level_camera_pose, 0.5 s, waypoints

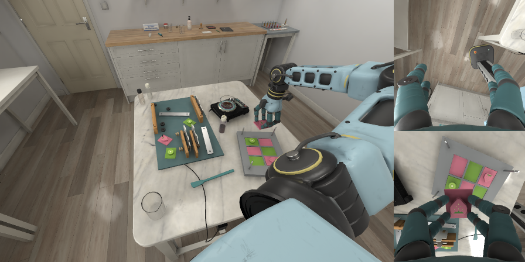R 297 468 515, -1 100 -1, 30 0 -95, 32, tips 19 -25 131, 19 23 131, -19 23 131, -19 -26 131. L -480 180 -109, 0 100 0, 85 0 53, 112, tips 19 66 131, 19 -66 131, -19 -66 131, -19 66 131. Base. Head -43 46. Camera 655, 0 71 70, 100 0 0
R574617379499600499530500405032t500500500i500500500m500500500r500500500 L380545223500600500585500553112t500500500i500500500m500500500r500500500 B500500500 E500500

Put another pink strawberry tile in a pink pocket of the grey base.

R590646385500600500497500400017t500514495i500480492m500480492r500521493
